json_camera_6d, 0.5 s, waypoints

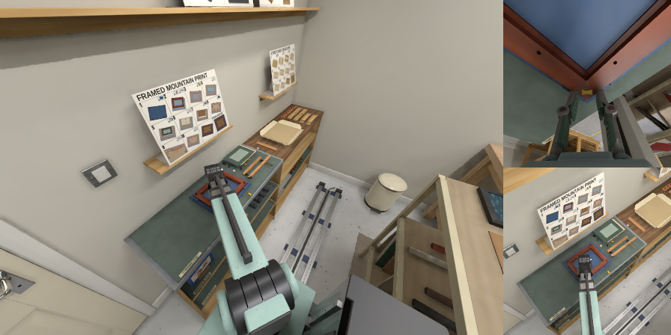R -171 212 941, 3 84 53, 98 -13 15, 30. Base. Head -56 42. Camera 840, 0 -74 -67
{"arm": {"position": [-0.171, 0.212, 0.941], "rotation": [-0.194, -0.519, 0.833, 0.980, -0.132, 0.146], "gripper": 0.030}, "base": [0.000, 0.000, 0.000], "head": [-0.985, 0.734]}

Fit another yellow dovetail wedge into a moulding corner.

{"arm": {"position": [-0.113, 0.161, 0.951], "rotation": [0.133, -0.451, 0.882, 0.988, 0.136, -0.080], "gripper": 0.030}, "base": [0.000, 0.001, 0.000], "head": [-0.985, 0.735]}
